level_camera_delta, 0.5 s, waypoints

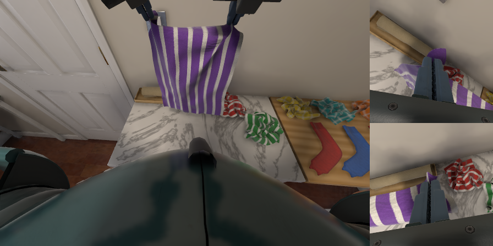R 109 89 354, 7 72 69, 100 0 -10, 2. L -88 84 375, 8 71 70, 93 -30 20, 2. Base. Head 6 55. Camera 1375, 0 82 58, 100 0 0

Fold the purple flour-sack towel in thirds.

R498497495501500500501 L498498495501500500501 B419516500 E500499
